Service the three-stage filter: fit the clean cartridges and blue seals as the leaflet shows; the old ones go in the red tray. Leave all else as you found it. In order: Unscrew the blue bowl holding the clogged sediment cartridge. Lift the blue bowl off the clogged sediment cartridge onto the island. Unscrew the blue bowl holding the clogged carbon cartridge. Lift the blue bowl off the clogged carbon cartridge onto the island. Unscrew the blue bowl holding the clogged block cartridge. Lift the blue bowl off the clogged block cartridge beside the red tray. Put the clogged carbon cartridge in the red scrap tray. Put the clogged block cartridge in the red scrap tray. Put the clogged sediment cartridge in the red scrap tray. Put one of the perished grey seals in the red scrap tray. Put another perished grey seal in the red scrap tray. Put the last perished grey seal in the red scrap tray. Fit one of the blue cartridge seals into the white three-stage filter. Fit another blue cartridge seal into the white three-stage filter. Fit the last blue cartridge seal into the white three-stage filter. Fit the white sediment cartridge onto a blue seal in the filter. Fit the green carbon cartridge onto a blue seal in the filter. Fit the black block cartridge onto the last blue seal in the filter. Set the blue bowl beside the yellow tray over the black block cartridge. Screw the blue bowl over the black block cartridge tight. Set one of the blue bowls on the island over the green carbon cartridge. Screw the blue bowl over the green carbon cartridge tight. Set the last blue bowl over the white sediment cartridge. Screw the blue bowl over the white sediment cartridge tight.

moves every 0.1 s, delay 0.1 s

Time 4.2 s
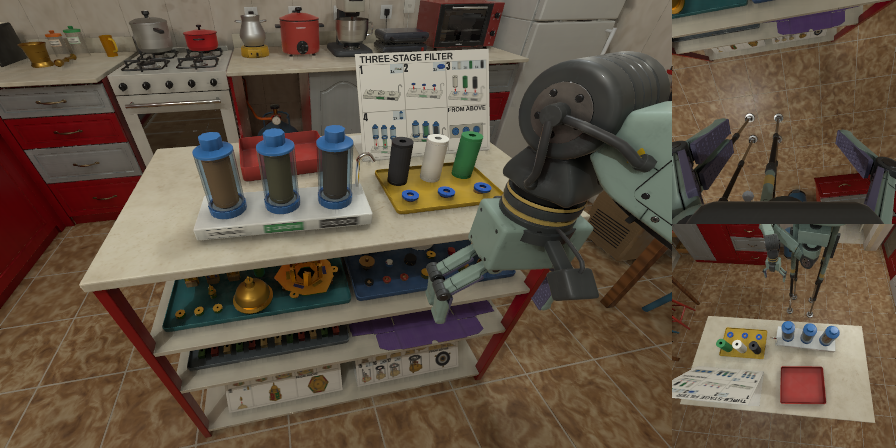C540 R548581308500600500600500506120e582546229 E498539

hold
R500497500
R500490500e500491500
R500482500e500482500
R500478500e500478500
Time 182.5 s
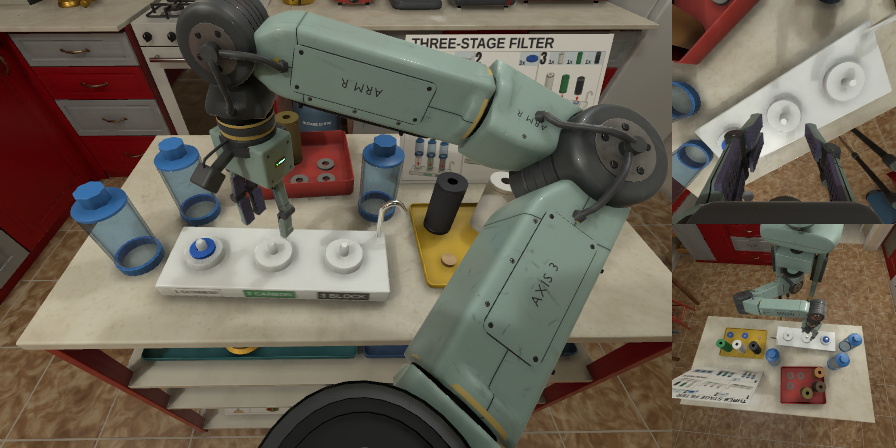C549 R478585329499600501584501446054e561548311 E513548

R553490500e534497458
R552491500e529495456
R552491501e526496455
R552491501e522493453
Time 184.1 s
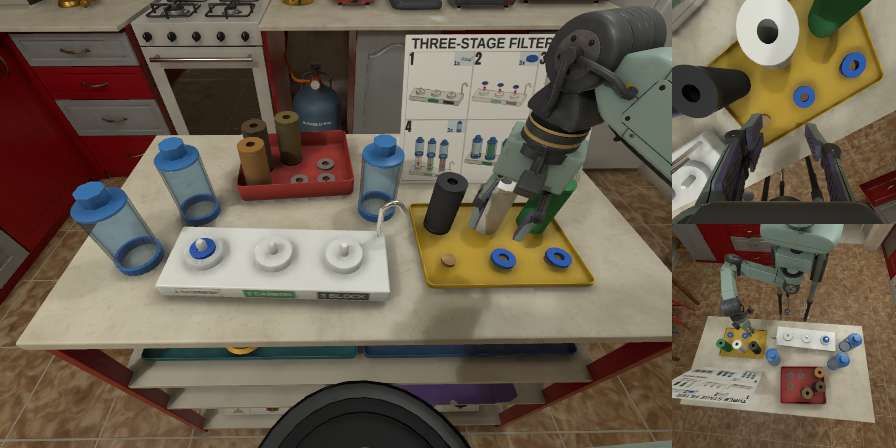C549 R566590331499600500584501446054e591550248 E513548

R524524501
R513519501
R504513501
R500508500
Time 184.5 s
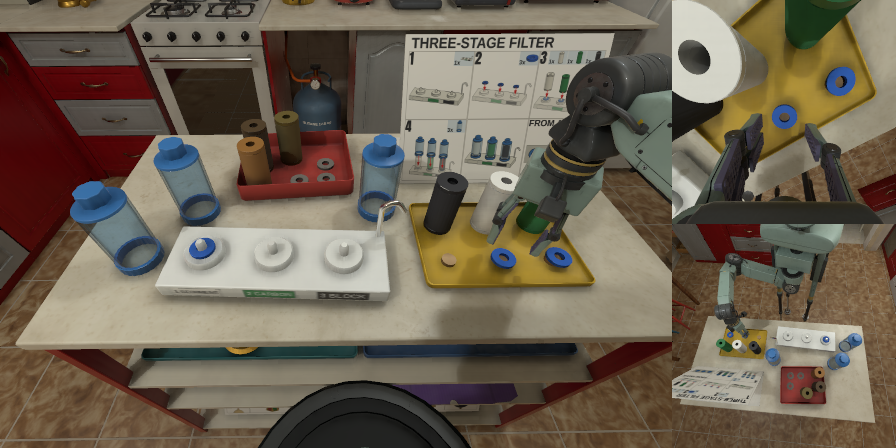C549 R575599332499600500584500446054e592553244 E513548

R499504500
hold
hold
R500506500
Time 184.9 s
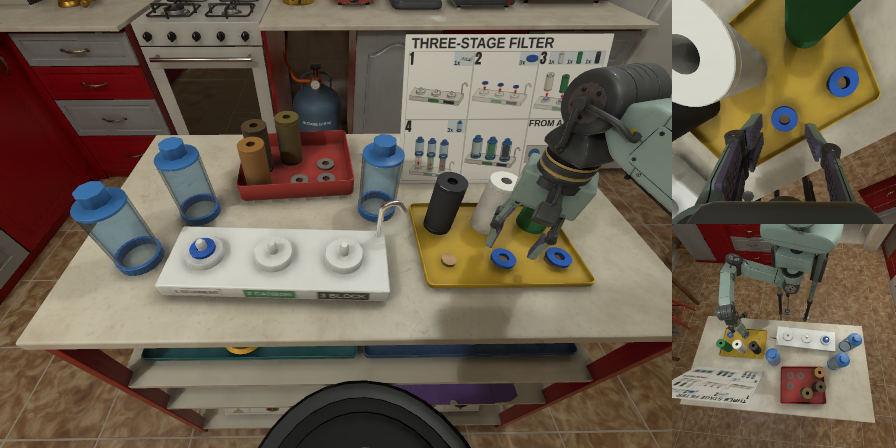C549 R575601332500600500584500446054e592554244 E513548

R500513500
R500515500
R500514500
R500512500
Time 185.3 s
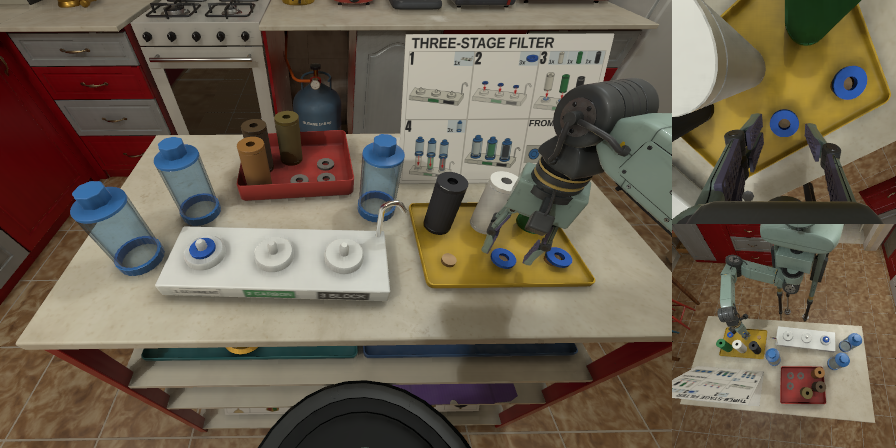C549 R575606332500600500584500446054e593556244 E513548

R500510500
R500506500
hold
hold
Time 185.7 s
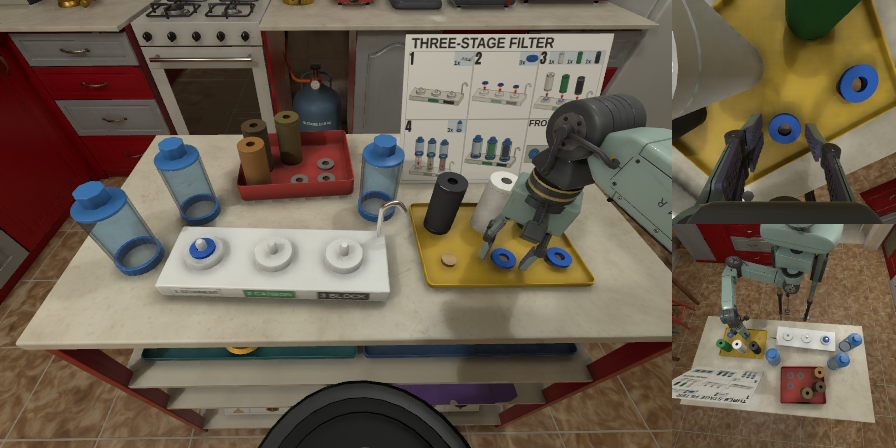C549 R575610332500600500584500446054e593558244 E513548

hold
R500500500500500500481
hold
hold
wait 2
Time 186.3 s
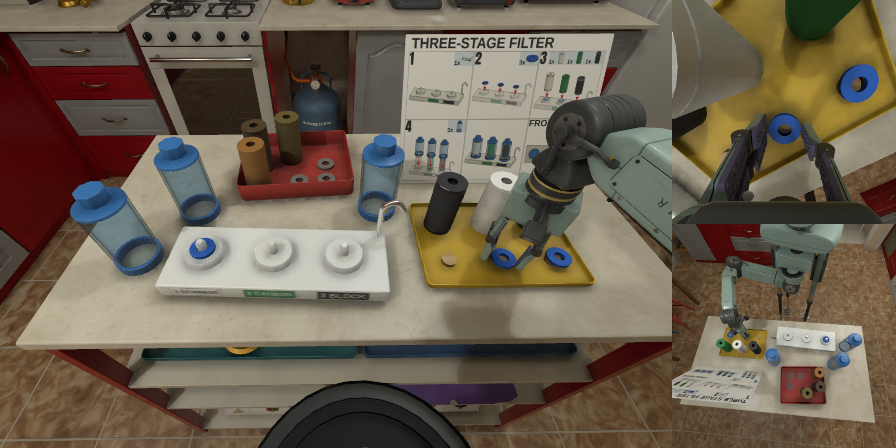C549 R575610332500600500584500446040e593558244 E513548

hold
hold
hold
R498495499
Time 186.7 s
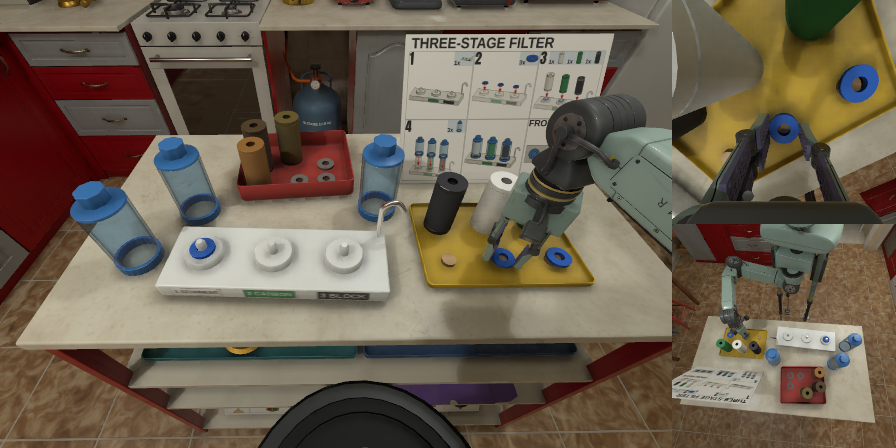C549 R575610332500600500584500446037e593558244 E513548

R495487498
R484481495
R470480490
R458482487
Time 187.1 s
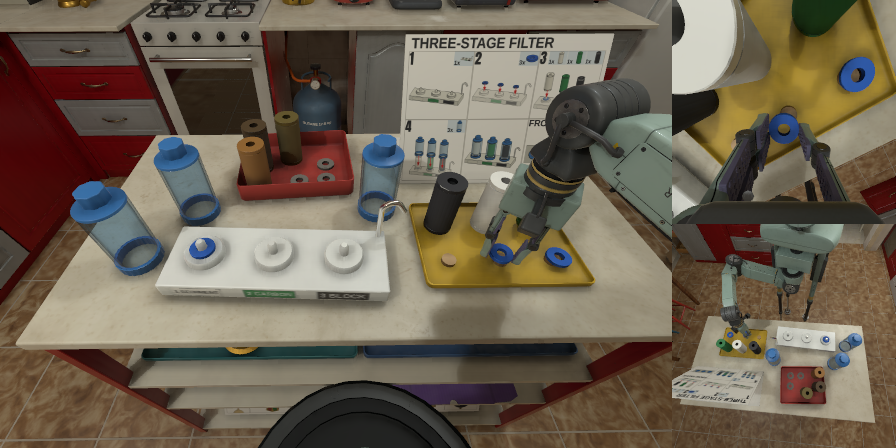C549 R570604330500600500584500446037e593555243 E513548

R453486487
R449488488
R449489489e495483510
R448490491e494481515
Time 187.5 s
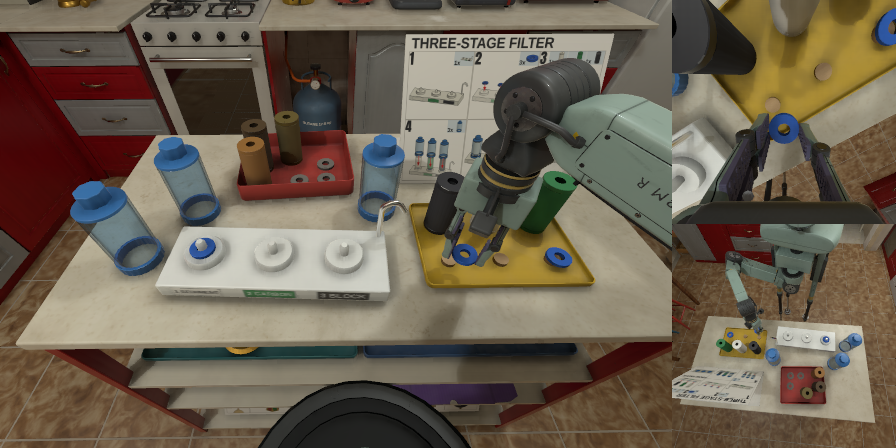C549 R550598324501600500584500446037e591550244 E513548

R447490493e493481521
R447490496e495491530
R447490498e496497538
R447491499e492494543
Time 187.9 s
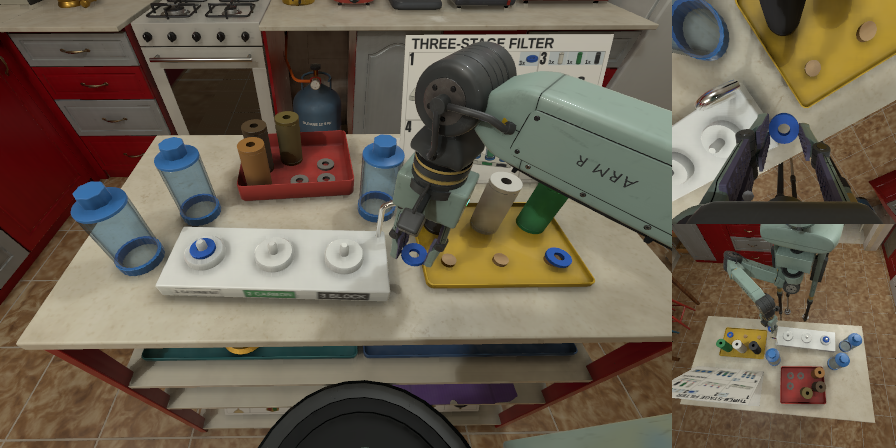C549 R528593321501600500584500446037e588542253 E513548

R449492501e490497547
R449494503e486498550
R448495506e482501555
R448496507e476499555
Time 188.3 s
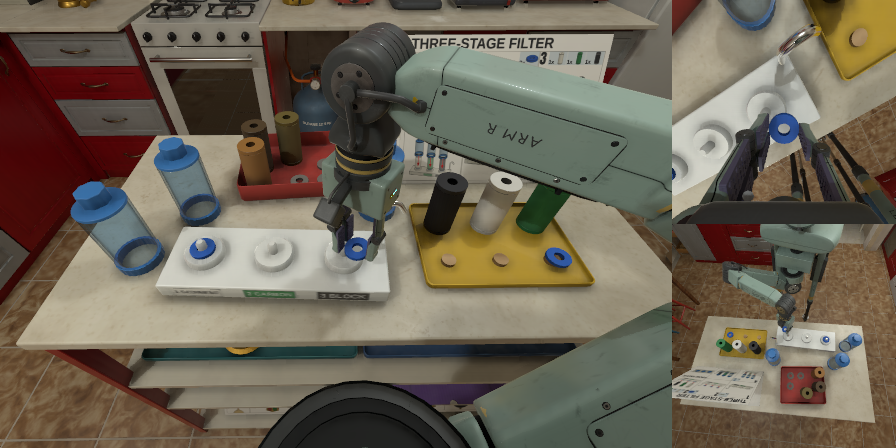C549 R506590322501600500584499446037e583540273 E513548

R446496509e471502558
R450498511e468501551
R453500511e467507549
R463502510e472508538
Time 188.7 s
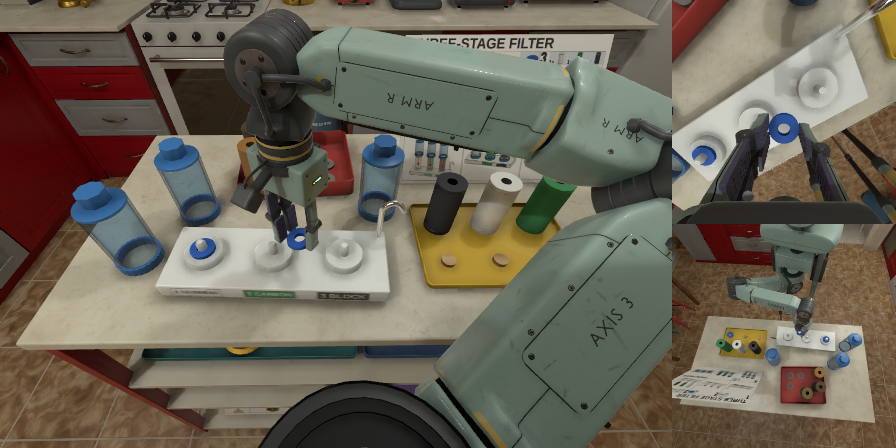C549 R486589325501600500584499446037e571540296 E513548

R474505508
R486505505
R495503501
hold
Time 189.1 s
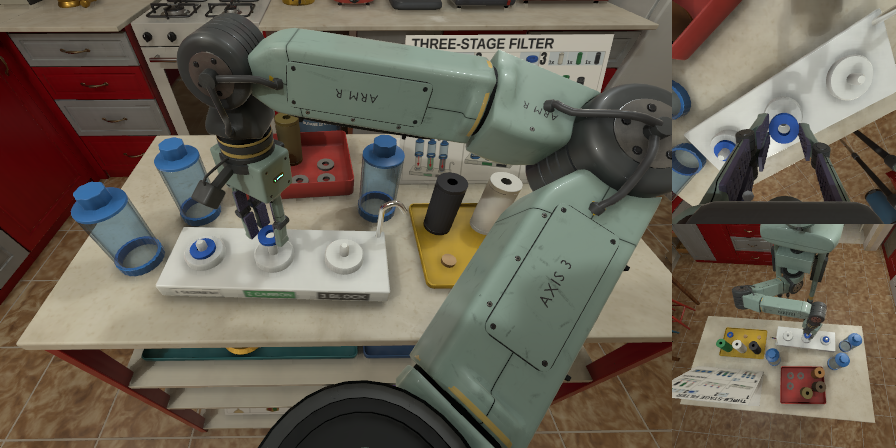C549 R474591328500600500584500446037e561542308 E513548

hold
hold
R500505500
R500511500
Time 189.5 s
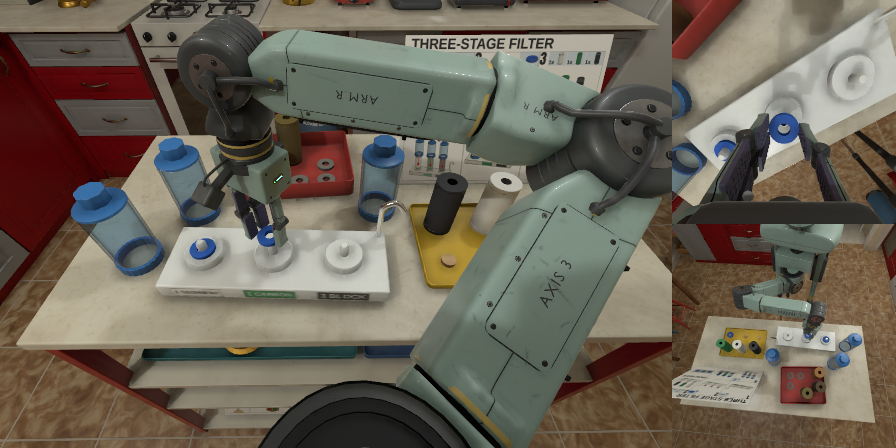C549 R474591328500600500584500446037e561542308 E513548

R500513499
R499512499
R500511500
R500511500
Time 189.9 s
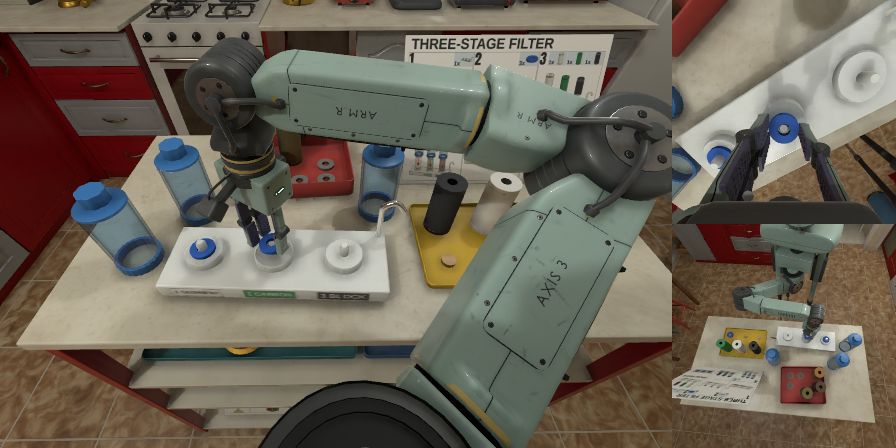C549 R473596328500600500584500446037e561544309 E513548

R500510500
R500509500500500500506
R500505500
R500502500
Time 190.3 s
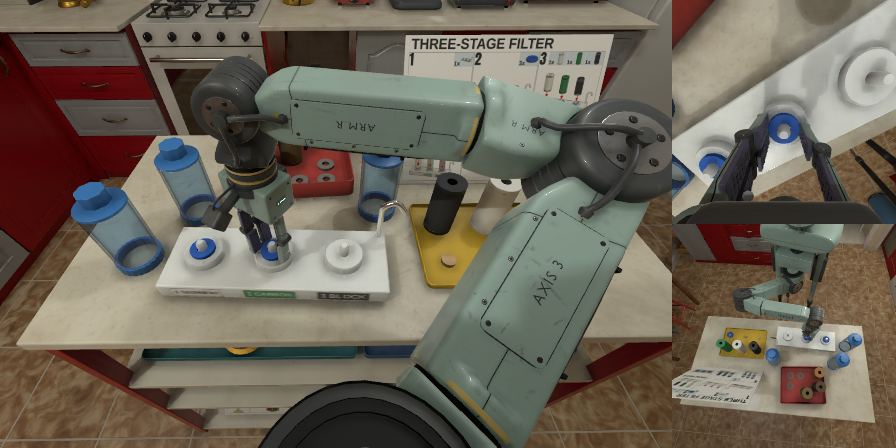C549 R474601328500600500584500446039e562546309 E513548

hold
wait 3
R500501500500500500515
hold
R500500500
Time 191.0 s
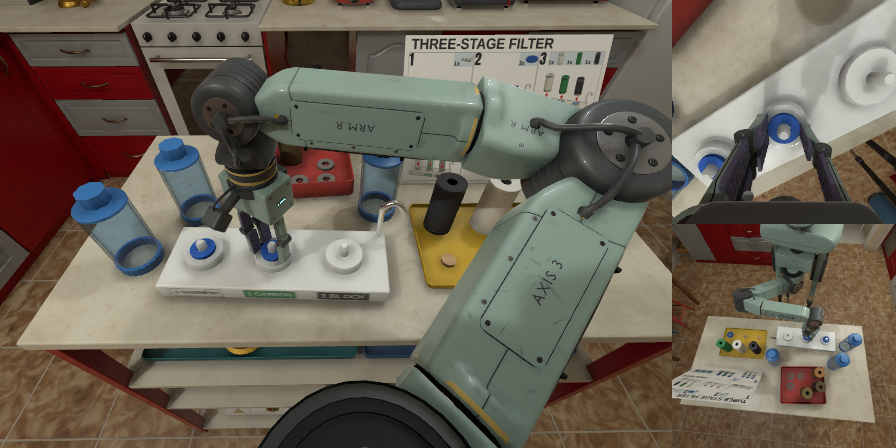C549 R474601328500600500584500446041e562546309 E513548

hold
hold
hold
R500494500
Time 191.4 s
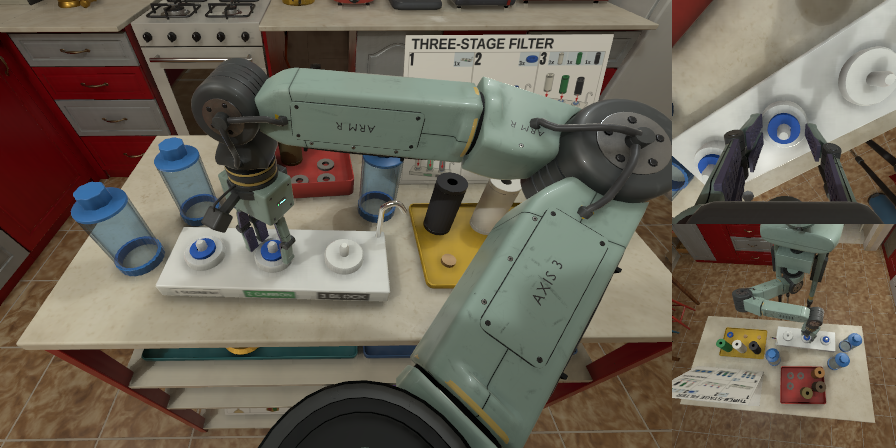C549 R474601328500600500584500446054e562546309 E513548

R500484500
R502479500
R505480500
R513483500500501500500
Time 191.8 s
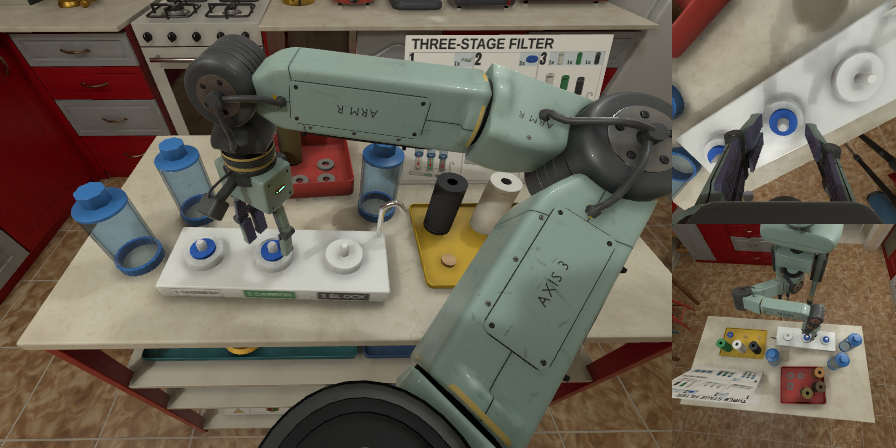C549 R474595328500600500584500446054e562544308 E513548

R524486501500502500500
R537486501500503500500
R545485501500503500500
R550483501500503500500
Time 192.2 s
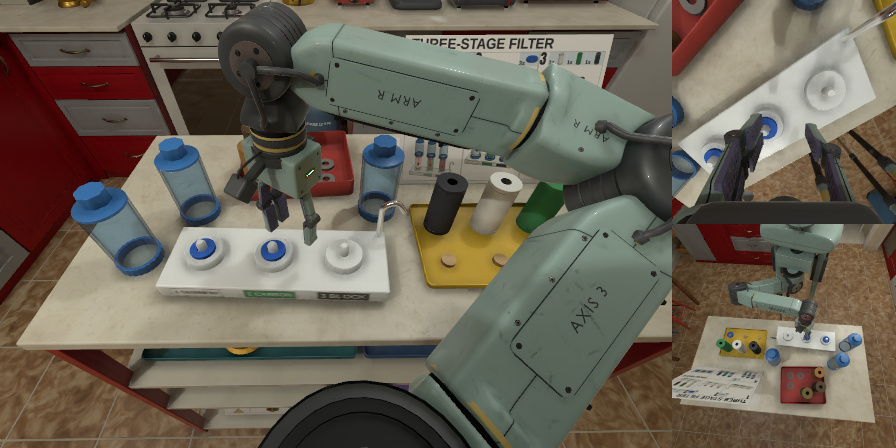C549 R486588328500600500583500444054e569544301 E513548

R552483502500503499500
R554484502499504499500e523498457
R554486501499504499500e519491453
R554489501500504499500e517496456
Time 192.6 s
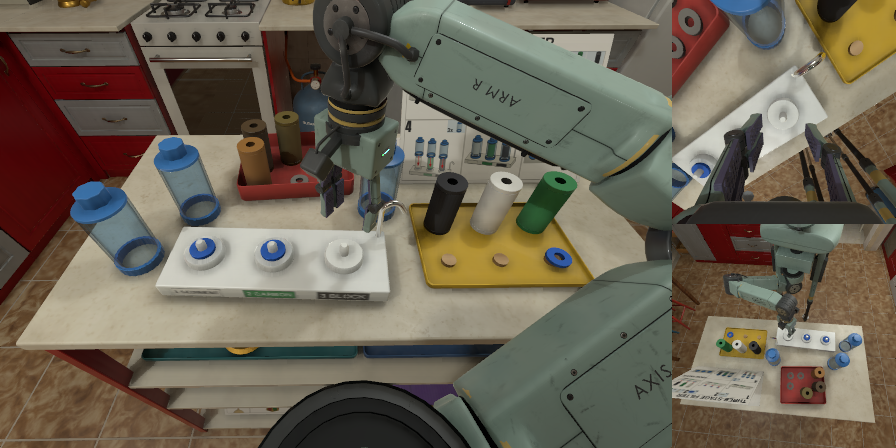C549 R509580329499600500580500439054e581547285 E513548

R554492501500504499500e513495456
R555497502500504499500e511499459
R554501502500503499500e508499462
R556505502500503500500e506499463
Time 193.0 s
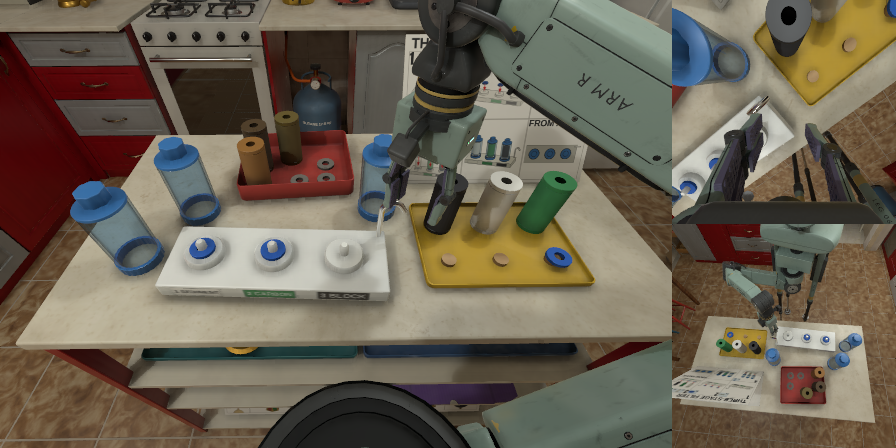C549 R532577330500600500576501435054e587545267 E513548

R555508501500504499500e506504470
R553510501500504499500e504503474
R554513502500504499500e501499474
R554515502500504499500e502504479
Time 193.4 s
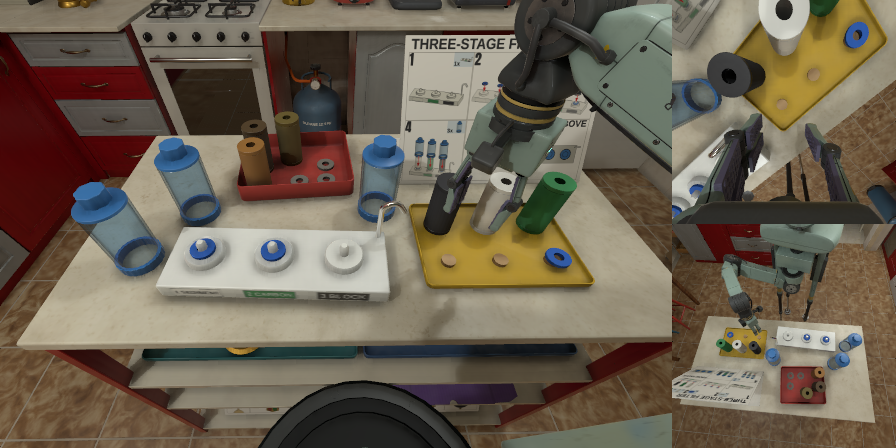C549 R552581331499600500573500432054e590547253 E513548

R552516502500503499500e504511486
R553517502500504499500
R552517502500504499500e501504490
R551517502501503499500e499497491
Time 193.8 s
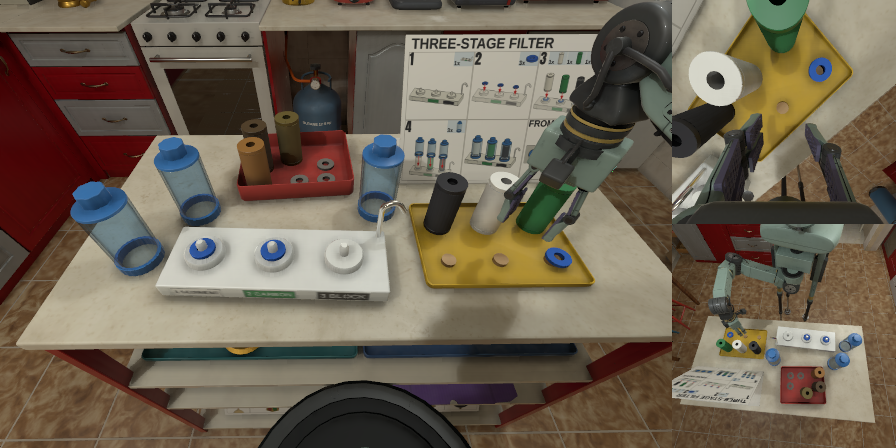C549 R578588332499600500568500427054e591550246 E513548

R550518502501503499500e500501494
R541520501500503500500
R531521501500502499500
R517518502501501499500
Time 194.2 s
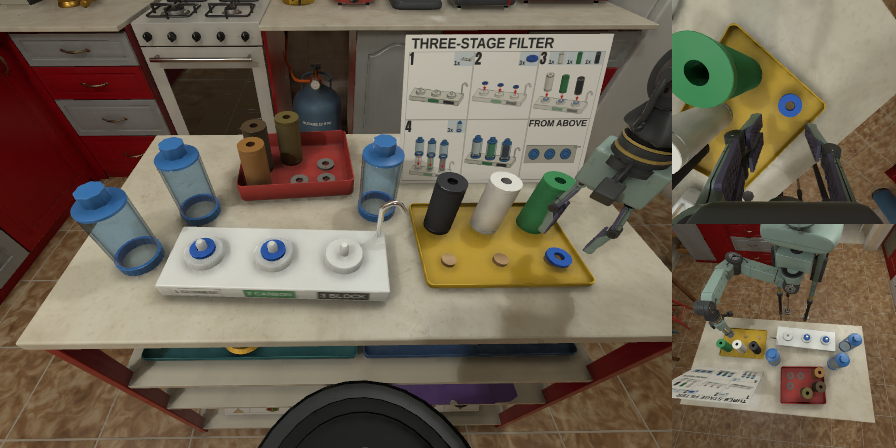C549 R596595332499600500566500424054e592551244 E513548

R506513502
R501509501
hold
R499501500
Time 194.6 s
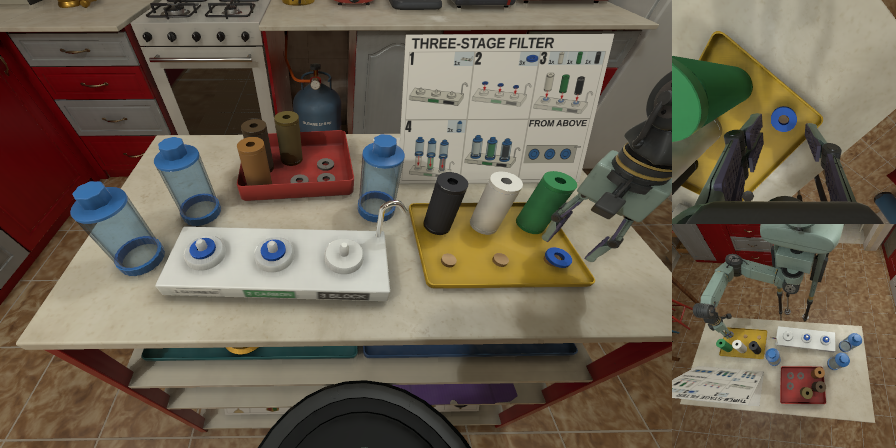C549 R601601332500600500565500424054e593555244 E513548

hold
hold
R500506501
R500512501
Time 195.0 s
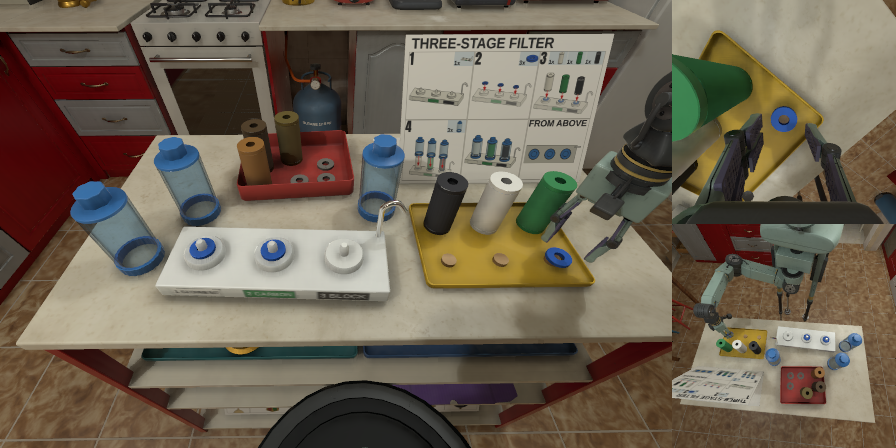C549 R601601332500600500565500424054e593555243 E513548

R500515500
R500515499
R500513499
R500510500
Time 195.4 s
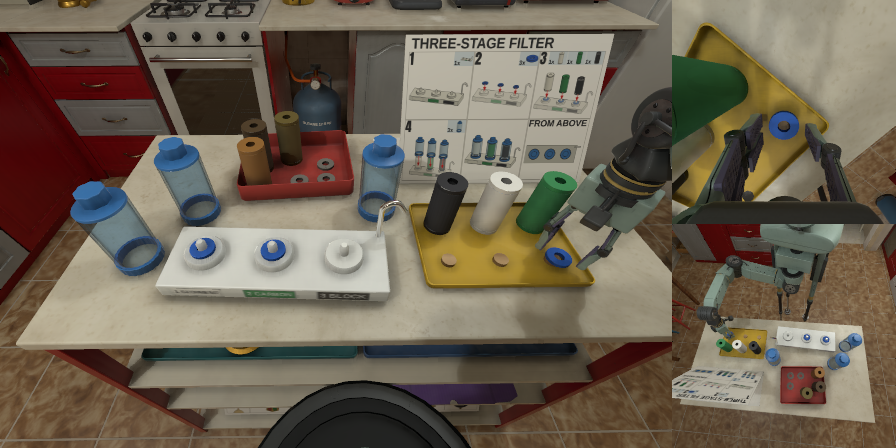C549 R601608332500600500565500424054e593558243 E513548

R500505501
hold
R500500500
hold
R500500499500500500481
hold
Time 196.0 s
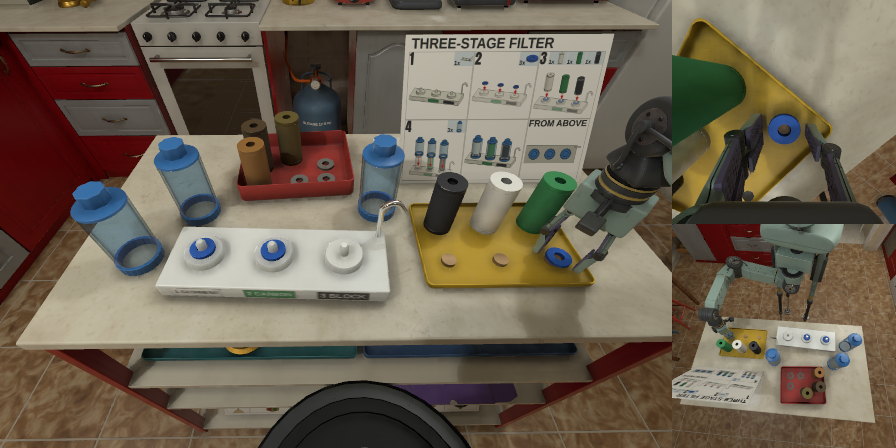C549 R601610333500600500565500424054e594559243 E513548

R500500500
hold
hold
hold
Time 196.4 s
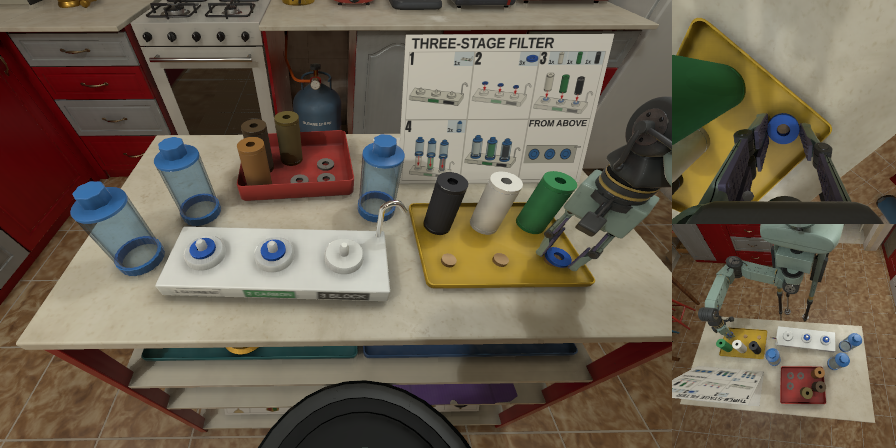C549 R601610332500600501565500424039e594559243 E513548

R499499500
R495491499
R489482497500500500497
R474479494
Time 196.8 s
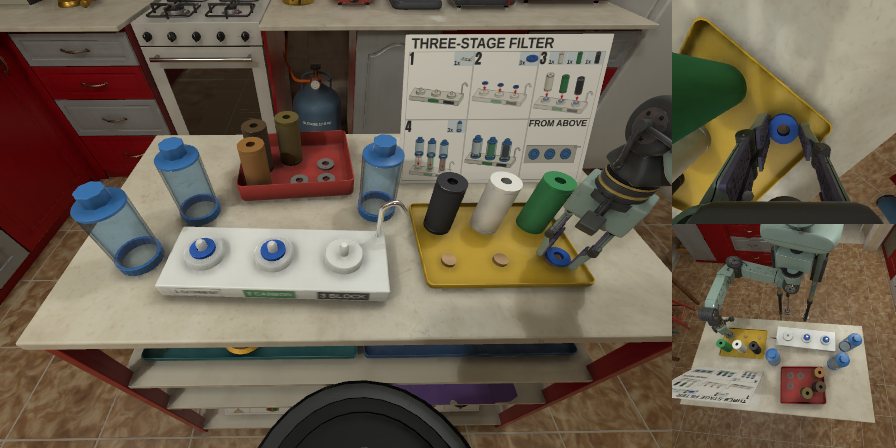C549 R600609332500600500565500424037e593558243 E513548

R459482490
R449486488
R447489488
R445491489
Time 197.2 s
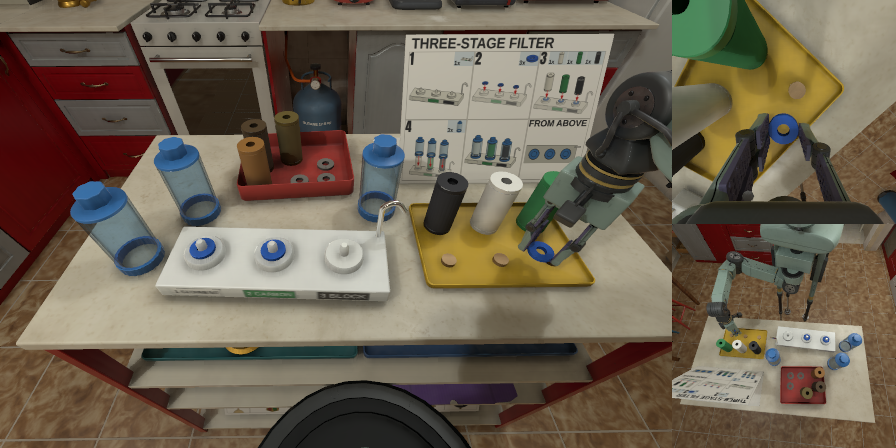C549 R584601328501600501565500424037e592553239 E513548

R444492489499500501500
R444492490
R443491491e495484509
R443491492e495483513
